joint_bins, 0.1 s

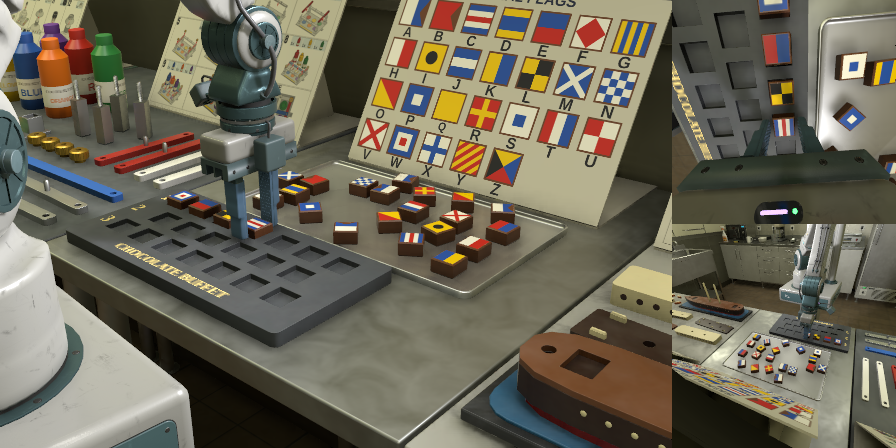R joints -43 36 -21 118 26 29 86, 458 189 33, 1 0 -100, 99 11 1, 39. Torso joints 528. Camera -62 -542 423, 61 68 -41, 74 -67 -2

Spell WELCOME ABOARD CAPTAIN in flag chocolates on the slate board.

127 127 127 128 127 129 129 101 128
